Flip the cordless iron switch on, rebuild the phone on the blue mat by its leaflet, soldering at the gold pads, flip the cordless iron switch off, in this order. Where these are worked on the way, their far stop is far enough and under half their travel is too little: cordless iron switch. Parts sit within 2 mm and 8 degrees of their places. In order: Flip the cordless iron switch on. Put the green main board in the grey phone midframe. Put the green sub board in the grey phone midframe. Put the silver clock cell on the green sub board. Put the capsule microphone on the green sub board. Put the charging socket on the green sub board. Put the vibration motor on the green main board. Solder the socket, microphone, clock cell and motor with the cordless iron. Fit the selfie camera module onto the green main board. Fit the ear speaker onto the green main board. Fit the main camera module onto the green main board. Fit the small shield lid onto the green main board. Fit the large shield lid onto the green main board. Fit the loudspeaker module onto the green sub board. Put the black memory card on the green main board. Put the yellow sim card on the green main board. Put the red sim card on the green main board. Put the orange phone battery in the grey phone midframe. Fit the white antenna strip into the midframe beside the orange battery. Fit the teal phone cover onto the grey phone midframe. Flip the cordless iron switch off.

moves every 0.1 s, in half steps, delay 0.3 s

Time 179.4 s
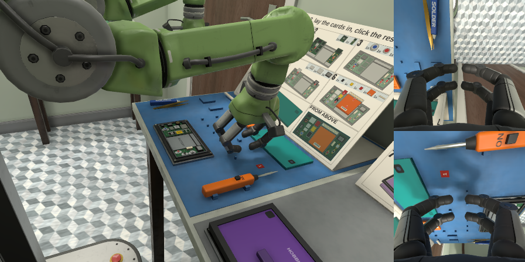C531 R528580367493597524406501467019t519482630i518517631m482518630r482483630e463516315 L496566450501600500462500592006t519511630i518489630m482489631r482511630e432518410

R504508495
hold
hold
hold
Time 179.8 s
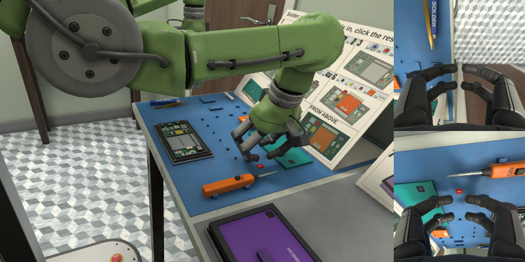C531 R535582363492597522406499467019t519482630i518517631m482518630r482483630e470515317 L496566450501600500462500592006t519511630i518489630m482489631r482511630e431518410

R498504499500498500500
R496512499500496500500
R496516499
R498516499
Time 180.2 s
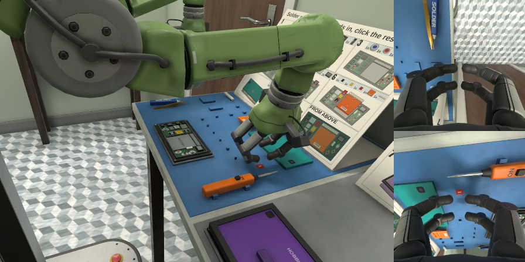C531 R535582363492597522406500467019t519482630i518517631m482518630r482483630e470515317 L496566450501600500462500592006t519511630i518489630m482489631r482511630e431518410

R499514498
R499510498
R498504499
hold
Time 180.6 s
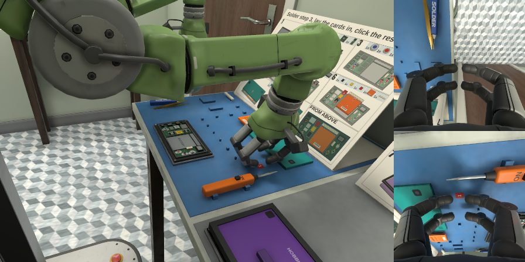C531 R535585363492597521406500466019t519482630i518517631m482518630r482483630e470516317 L496566450501600500462500592006t519511630i518489630m482489631r482511630e431518410

hold
Rt500504500i500498500m500498500r500503500
Rt500506500i500495500m500495500r500505500
R498502499
Ri500496500m500495500r500505500
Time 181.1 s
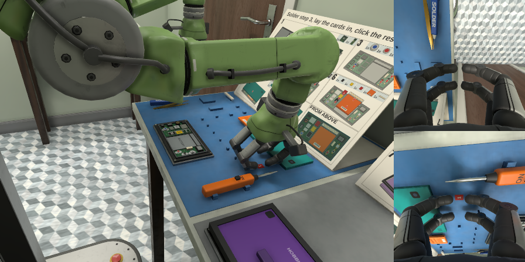C531 R534586362492597521406500466019t519483630i518517630m482518630r482483630e470516317 L496566450501600500462500592006t519511630i518489630m482489631r482511630e431518410

Rt500502501i500496501m500495500r500505500
Rt500497500i500501500m500495500r500505500
Rt500497500i500501500m500495500r500505500
Rm500495500r500505500
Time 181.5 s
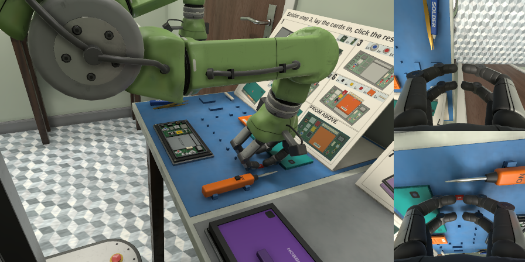C531 R534586363492597521406500466010t519488630i518514630m482512630r482488631e470516317 L496566450501600500462500592006t519511630i518489630m482489631r482511630e432518410

Rt500500501i500500501m500499500r500501500
Rt500503500i500496499m500497498r500503498
Rt500504499i500494498m500496496r500504496
Rm500495497r500505497
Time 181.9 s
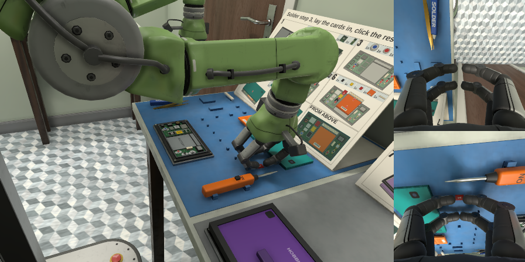C531 R534586363492597521406500466011t519486629i518514630m482507631r482493631e470516317 L496566450501600500462500592006t519511630i518489630m482489631r482511630e432518410

hold
hold
R499494498
R496488501
R482480511t500503499m500497499r500503499
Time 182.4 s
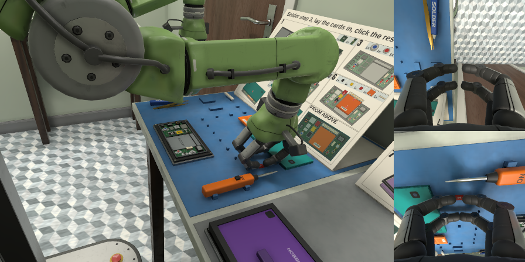C531 R534586363492597521406500466009t519487630i518513630m482506629r482494630e470516317 L496566450501600500462500592006t519511630i518489630m482489631r482511630e432518410

R462476524t500502499i500497499m500498499r500502499
R438480540500498500500
R419488553500496500500
R409494558500496500500
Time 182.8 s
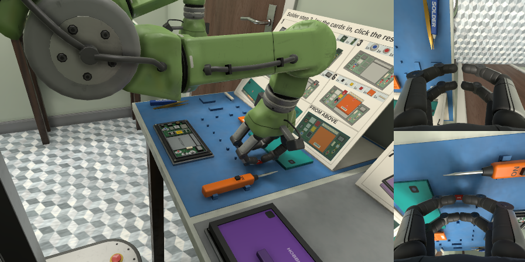C531 R532584364492597521406500466009t519487630i518513630m482506630r482494630e469516317 L496566450500600500462500592006t519511630i518489630m482489631r482511630e431518410

R409496560t500503499i500496499m500497499r500503499
R408498562502496501500i500495498m500496498r500504498
R409498560t500504498
R420500551501496502500t500505498i500494497m500495498r500505498
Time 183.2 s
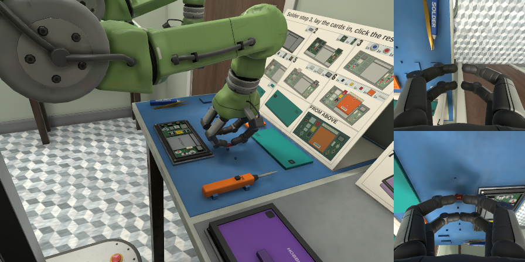C531 R515581375492598520407500464009t519487630i518513630m482507630r482494630e461517315 L496566450501600500462500592006t519511630i518489630m482489631r482511630e431518410

R435500541
R458502527
R479504515r500505497
R490504505t500504498m500496498r500504498
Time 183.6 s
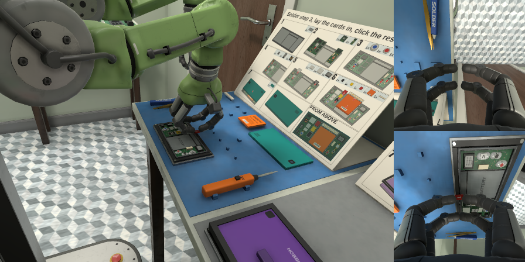C531 R498581387492598520408500461009t519488631i518513631m482506630r482494630e457517313 L496566450500600500462500592006t519511630i518489630m482489631r482511630e432518410

Rt500503498i500496498m500497498r500503498
hold
hold
R499502498505498489500
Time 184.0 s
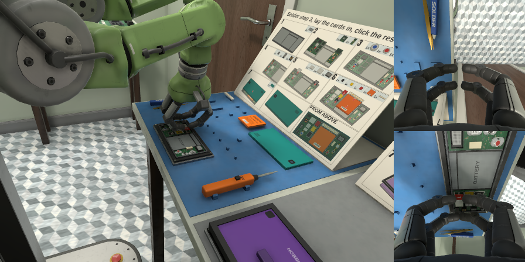C531 R494582390491597521408500461009t519488631i518513631m482506630r482494630e456518313 L496566450501600500462500592006t519511630i518489630m482489631r482511630e432518410

R499502498508498479500
R497504497507500483500
hold
R499504498
Rt500502499i500497499m500498499r500502499
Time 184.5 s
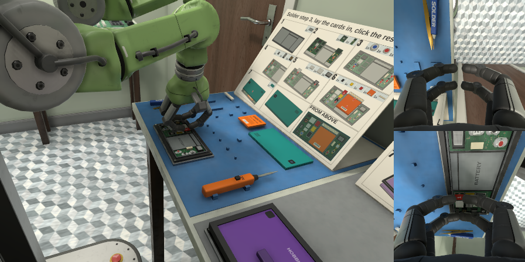C531 R494582390497597523408507460009t519488631i518513631m482506630r482494630e454518310 L496566450501600500462500592006t519511630i518489630m482489631r482511630e432518410

R498502499t500501500i500499500m500499500r500501500
Rt500499500i500501500m500501500r500499500
Rt500498500i500502500m500501500r500499500
Rt500497500i500503500m500502500r500498500
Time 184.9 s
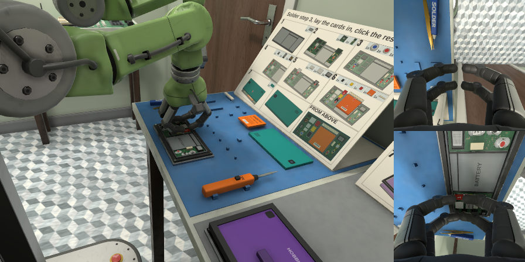C531 R494583390500597525409510461009t519488631i518513631m482506630r482494630e453518309 L496566450501600500462500592006t519511630i518489630m482489631r482511630e432518410

Rt500497500i500504500m500503499r500497499
Rt500496500i500505500m500504499r500496499
Rt500496500i500505501m500503500r500497500
Rt500496500
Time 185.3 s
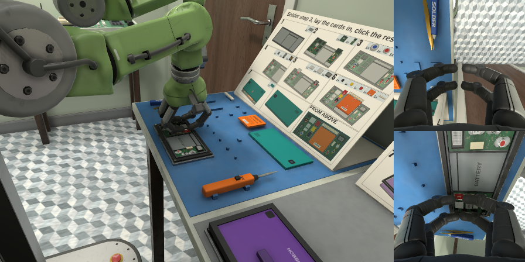C531 R494583390501597525409510461011t519486631i518514630m482508631r482492631e453518309 L496566450501600500462500592006t519511630i518489630m482489631r482511630e432518410

Ri500503501
Rt500500501
Rt500502500
Rt500503500i500502501
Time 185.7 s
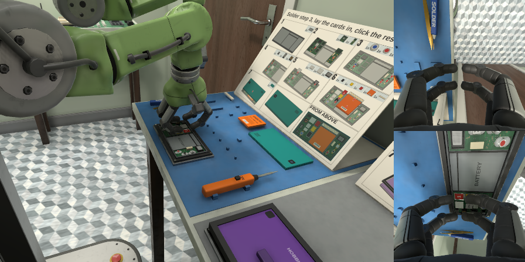C531 R494583390500597525409510461018t519483631i518517630m482511630r482489630e453518309 L496566450501600500462500592006t519511630i518489630m482489631r482511630e432518410

hold
hold
R499490498 L505500491t499505500i500494500m500494500r500506500
R504480493i500501502 L514504481t499511500i500489500m500488500r500511500
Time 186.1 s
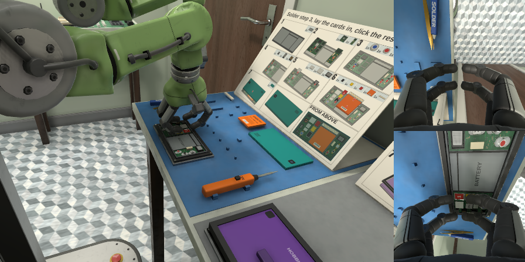C531 R494583390500597525409510461020t519482631i518519630m482511630r482489630e453518309 L496566450501600500462500592006t519511630i518489630m482489631r482511630e432518410

R521472479498500499500t500501500i500498500m500503500r500497500 L526508468t500515501i500484501m500484500r500516501
R539470461i500496499r500496500 L539514453t500517502i500482502m500482502r500518502
R559472442494500500500t500501500i500495499 L554520437t500512503i500486503r500513503
R574474428490500499500 L566524426t500507502i500492502m500492502r500508502
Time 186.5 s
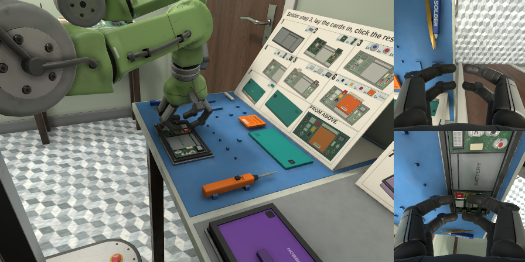C531 R494581390500597525409510461020t519484631i518520631m482511630r482489630e453518308 L498566449500600500461500592016t518516630i518485630m482484631r482516630e432518410

R580476422487500500500 L572524419
R581480418487500500500 L572524419
R582480416487500500500e523484515 L570524419
R578480413488502498500e527482514 L570524419
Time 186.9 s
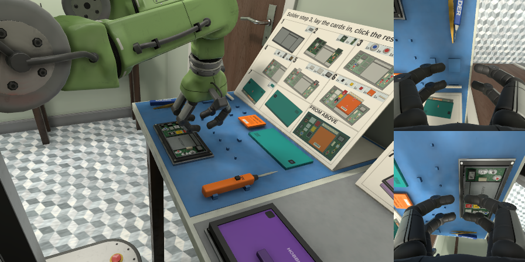C531 R506575379501598521409509460015t519485631i518516631m482514630r482485630e453516309 L509570437500600501462499592050t518533633i518467633m482467633r482532633e437518409

R577478410488502498500e531482514 L572522419
R576480408486500498500 L570520421
R576480406485500500500 L560516430
R574482407485500500500 L548512445
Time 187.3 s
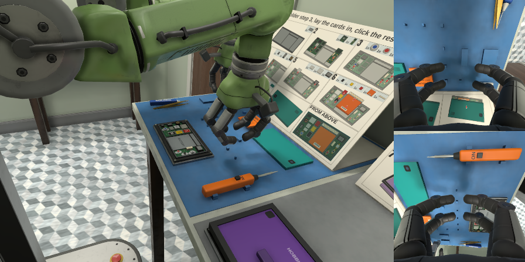C531 R523571361500599514408505460014t519485631i518515631m482514630r482485630e457514312 L524576420499600501462499592052t518534633i518467633m482466633r482534633e448516406

R564482419488500498500 L529512467
R549486435490500499500 L513512485
R532490455 L502508494
R519492472494500498500
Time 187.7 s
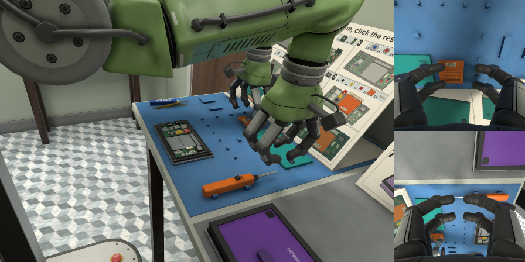C531 R539568341500600505408502460014t519485631i518515631m482514630r482485630e466510313 L537580405500600501462499592052t518534633i518467633m482466633r482534633e460512402

R508496486
hold
hold
R498498501
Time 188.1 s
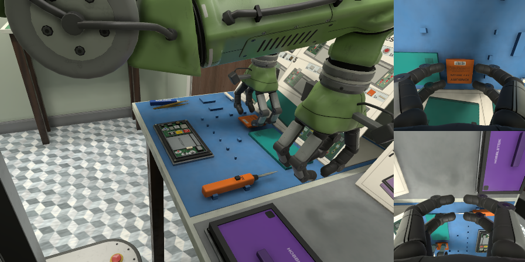C531 R547566331500600501408500460014t519485631i518515631m482514630r482485630e471509313 L539582403500600501462500592052t518534633i518467633m482466633r482534633e462511401

hold
hold
R498498501
R497498503
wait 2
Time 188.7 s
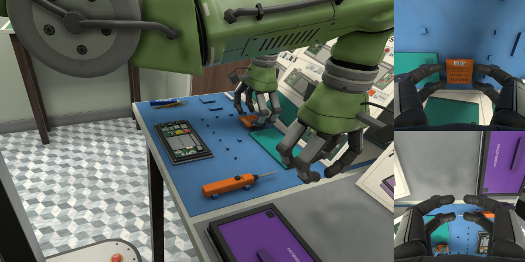C531 R547566330500600500408500460014t519485631i518515631m482514630r482485630e472509313 L539582403501600500462500592052t518534633i518467633m482466633r482534633e462511401

hold
L498506501
L498512501
L498512501
L499508502500498500500
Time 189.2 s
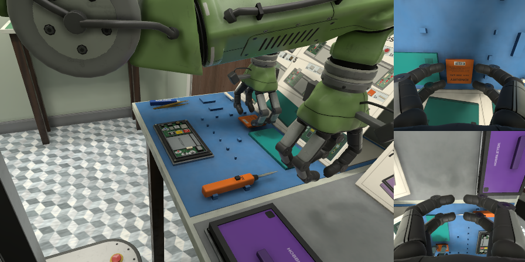C531 R547566330500600500408500460014t519485631i518515631m482514630r482485630e472509313 L539582403501600500462500592052t518534633i518467633m482466633r482534633e462511401

hold
L498500501500500500500
hold
Lt500494497i500505497m500505497r500495497
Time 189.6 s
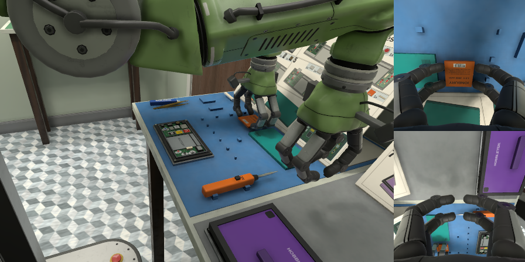C531 R547566330500600500408500460014t519485631i518515631m482514630r482485630e472509313 L539585403500600500461500592052t518534633i518466633m482466633r482534633e462511401

Li500500499m500505498
L498500499t500499499m500500499
Li500502500m500502500r500499500
Lt500499500i500508498m500505499r500497500
Li500506499
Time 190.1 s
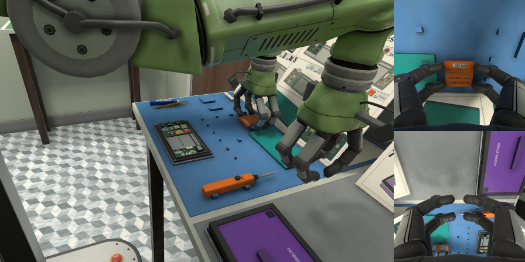C531 R547566330500600500408500460014t519485631i518515631m482514630r482485630e472509313 L539585404500600500461500592047t518530631i518467632m482468631r482530631e463511401

hold
Li500503500
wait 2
L496494501t500497499
L492488498i500503499r500496499
L475482486t500496499i500504499m500505499r500495499
L452484471i500506498m500506498r500494499
L426488455t500495499i500507498m500507498r500493499
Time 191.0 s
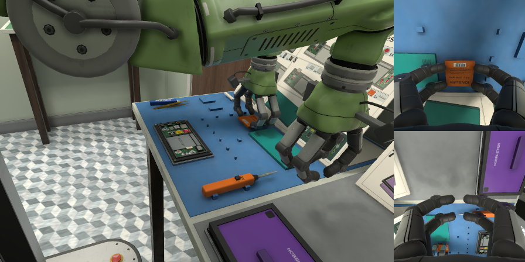C531 R547566330500600500408500460014t519485631i518515631m482514630r482485630e472509313 L539584403500600500461500592046t518531632i518470632m482470631r482530631e462511401

L408492443i500508497m500508497r500492498
L399496439t500494498
L397498438
L396500436
